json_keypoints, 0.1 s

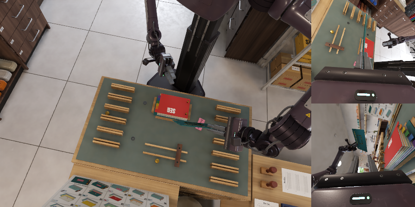R 307 92 137, 50 84 21, 25 9 -97, 26. L 429 360 245, 9 -74 -67, -74 -50 46, 2. Base. Camera 770 323 988, -34 -22 -91, -65 76 6
{"right": {"points": [247.0, -9.5, 112.2, 301.2, 89.5, 158.8, 312.3, 93.7, 114.8]}, "left": {"points": [418.9, 449.0, 325.1, 421.0, 354.6, 250.2, 437.3, 365.6, 240.1]}, "base": [0.0, 0.0, 0.000]}

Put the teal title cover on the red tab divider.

{"right": {"points": [261.2, -17.6, 110.4, 304.4, 83.4, 163.9, 318.7, 89.7, 121.0]}, "left": {"points": [406.5, 415.6, 305.9, 406.8, 312.4, 243.9, 420.2, 321.4, 232.2]}, "base": [0.0, -0.1, 0.000]}
